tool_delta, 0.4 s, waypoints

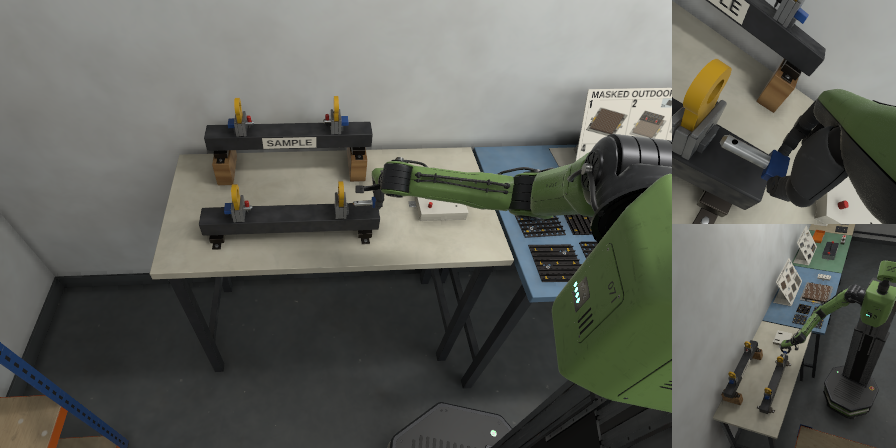R 128 880 817, 0 100 4, -3 -4 100, 13, tips 15 28 124, 17 66 125, 7 45 63, -10 42 56. Base. Camera 1006, 1 77 64, 100 -2 0

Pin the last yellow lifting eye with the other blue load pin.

R505508495500500504488t504530488i503470487m500500500r500501499 B500500500
